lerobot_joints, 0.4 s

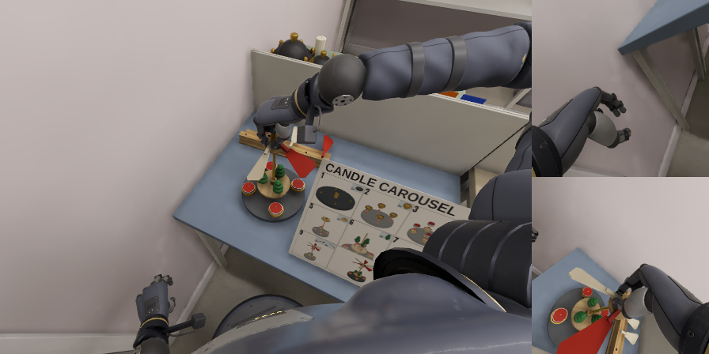R joints 117 63 -121 131 71 -42 28, 453 -169 1029, 11 -3 -99, 69 72 5, 0, tips 16 39 123, 17 55 126, 6 45 63, -10 43 56, -22 42 51. L joints -36 22 -21 114 -44 -36 64, 309 201 687, 26 2 -97, -96 -8 -26, 30, tips 15 -24 124, 23 -69 125, 7 -69 125, -10 -40 66, -21 -39 60. Torso joints 719. Base. Head -21 55. Camera 115 -25 1419, 53 -21 -82, -36 -93 0
{"right_j1.pos": 117.2, "right_j2.pos": 63.4, "right_j3.pos": -121.5, "right_j4.pos": 130.8, "right_j5.pos": 71.3, "right_j6.pos": -41.8, "right_j7.pos": 28.3, "right_grip.pos": 0, "right_thumb_x.pos": 16.0, "right_thumb_y.pos": 39.1, "right_thumb_z.pos": 123.0, "right_index_x.pos": 16.8, "right_index_y.pos": 55.2, "right_index_z.pos": 126.1, "right_middle_x.pos": 6.4, "right_middle_y.pos": 45.3, "right_middle_z.pos": 62.6, "right_ring_x.pos": -9.9, "right_ring_y.pos": 42.7, "right_ring_z.pos": 56.1, "right_little_x.pos": -22.0, "right_little_y.pos": 42.1, "right_little_z.pos": 50.9, "left_j1.pos": -36.1, "left_j2.pos": 22.0, "left_j3.pos": -21.4, "left_j4.pos": 114.1, "left_j5.pos": -43.9, "left_j6.pos": -36.1, "left_j7.pos": 64.4, "left_grip.pos": 31, "left_thumb_x.pos": 14.7, "left_thumb_y.pos": -23.9, "left_thumb_z.pos": 124.2, "left_index_x.pos": 23.3, "left_index_y.pos": -68.9, "left_index_z.pos": 125.4, "left_middle_x.pos": 6.5, "left_middle_y.pos": -69.1, "left_middle_z.pos": 125.3, "left_ring_x.pos": -10.1, "left_ring_y.pos": -39.9, "left_ring_z.pos": 66.0, "left_little_x.pos": -21.3, "left_little_y.pos": -38.8, "left_little_z.pos": 59.6, "t1.pos": 719.1, "forward.pos": 0.0, "left.pos": 0.0, "turn_left.pos": 0.0, "pan.pos": -21.3, "tilt.pos": 55.4}

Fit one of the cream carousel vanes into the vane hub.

{"right_j1.pos": 116.7, "right_j2.pos": 63.2, "right_j3.pos": -121.7, "right_j4.pos": 130.3, "right_j5.pos": 71.4, "right_j6.pos": -41.7, "right_j7.pos": 28.2, "right_grip.pos": 1, "right_thumb_x.pos": 17.0, "right_thumb_y.pos": 52.1, "right_thumb_z.pos": 118.0, "right_index_x.pos": 18.8, "right_index_y.pos": 40.2, "right_index_z.pos": 120.1, "right_middle_x.pos": 6.4, "right_middle_y.pos": 45.3, "right_middle_z.pos": 62.5, "right_ring_x.pos": -9.9, "right_ring_y.pos": 42.8, "right_ring_z.pos": 56.0, "right_little_x.pos": -21.7, "right_little_y.pos": 42.2, "right_little_z.pos": 50.8, "left_j1.pos": -35.9, "left_j2.pos": 22.1, "left_j3.pos": -21.6, "left_j4.pos": 114.1, "left_j5.pos": -43.6, "left_j6.pos": -36.4, "left_j7.pos": 64.1, "left_grip.pos": 31, "left_thumb_x.pos": 14.7, "left_thumb_y.pos": -24.1, "left_thumb_z.pos": 123.9, "left_index_x.pos": 23.2, "left_index_y.pos": -69.0, "left_index_z.pos": 125.4, "left_middle_x.pos": 6.5, "left_middle_y.pos": -69.1, "left_middle_z.pos": 125.2, "left_ring_x.pos": -10.2, "left_ring_y.pos": -39.9, "left_ring_z.pos": 66.0, "left_little_x.pos": -21.0, "left_little_y.pos": -38.9, "left_little_z.pos": 59.7, "t1.pos": 718.5, "forward.pos": 0.0, "left.pos": 0.0, "turn_left.pos": 0.0, "pan.pos": -21.1, "tilt.pos": 55.4}
